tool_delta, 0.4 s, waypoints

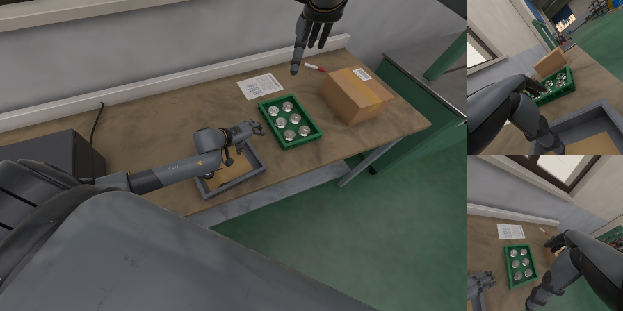R 159 281 445, 0 100 0, 41 0 91, 96, tips 17 -13 122, 29 106 123, 6 107 125, -18 107 121. L 63 638 441, 32 92 23, -72 39 -57, 96, tips 17 13 122, 29 -106 124, 6 -107 125, -18 -107 121. Camera 1546, 0 86 51, 100 0 0

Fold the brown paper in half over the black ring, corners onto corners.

R500500500i500500500m500500500r500500500 L504469520507504515500t500500500i500500500m500500500r500501500
